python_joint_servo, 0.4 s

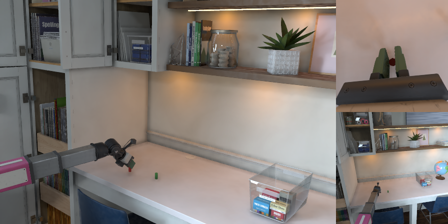R joints -75 95 110 155 14 -52 -20, 150 905 55, -1 71 -70, 100 1 0, 15. Camera 1510 -387 769, -63 74 -22, 76 65 2
arm.servo_j([-1.304, 1.665, 0.110, 0.155, 0.250, -0.909, -0.347])
arm.gripper.move(0.015)

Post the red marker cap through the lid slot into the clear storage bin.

arm.servo_j([-1.316, 1.766, 0.118, 0.161, 0.223, -1.005, -0.304])
arm.gripper.move(0.010)
